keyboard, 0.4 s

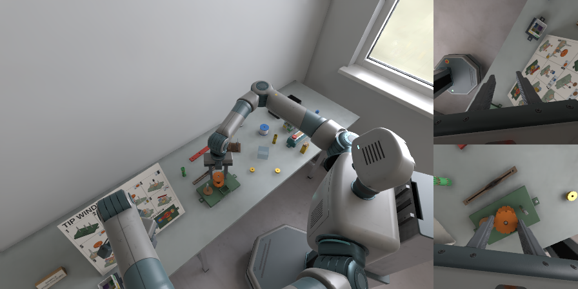R 0 980 602, 0 100 0, 100 0 4, 57. L -238 767 224, 1 100 0, -98 1 20, 50. Base. Camera 1077, -1 77 63, 100 1 0

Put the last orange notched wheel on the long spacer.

R> f12 s1 x6
